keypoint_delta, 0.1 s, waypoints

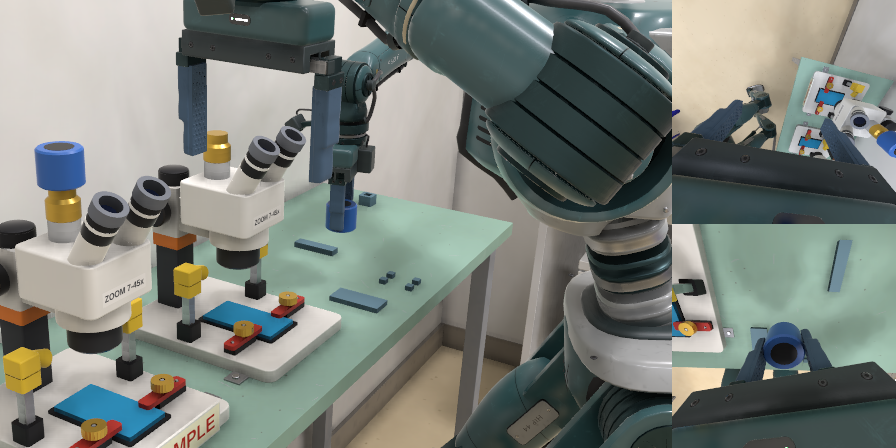R 28 449 1248, 0 100 0, 23 0 97, 47. L -56 189 668, -1 100 1, -87 -1 48, 110. Base. Camera 541, 2 35 94, 100 -4 0

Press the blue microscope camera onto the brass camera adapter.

R486474486503500509496500491 L501500500499501500498501499 B500500500
